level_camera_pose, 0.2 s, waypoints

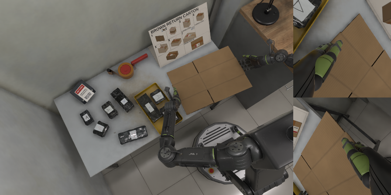R 523 1357 609, -93 21 -29, 5 87 48, 31, tips 55 104 74, 26 141 101, 4 158 97, -17 147 94, -39 119 90. L 172 1381 449, 82 27 50, 45 -85 -27, 32, tips 55 -104 74, 26 -144 97, 4 -158 96, -17 -148 93, -40 -121 88. Base. Camera 1482, -6 96 28, 100 6 0
R631839402407521471505587548031t500500500i500500500m500500500r500500500l500500500 L543845362582527550545415473032t500500500i500500500m500500500r500500500l500500500 B500500500

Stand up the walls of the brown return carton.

R627839401407523472507587549027i500503496m500494505r500497504l499504495 L545845362587517547535412468028m500508510r496507508l500499498
